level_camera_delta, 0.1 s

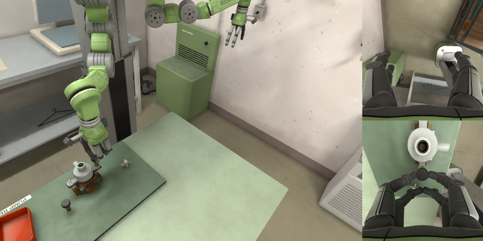R -243 621 511, 0 100 1, -78 0 63, 20, tips 18 -18 146, 18 18 146, -18 6 142, -18 -6 142. L 344 458 1258, 0 100 0, -52 0 -86, 126, tips 18 74 147, 18 -74 147, -18 -74 147, -18 74 147. Base. Camera 745, 5 65 75, 100 -8 0

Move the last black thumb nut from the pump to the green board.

R491500504499438500485t500514495i500480493m500495497r500505497 L500500500500500500500 B500500500
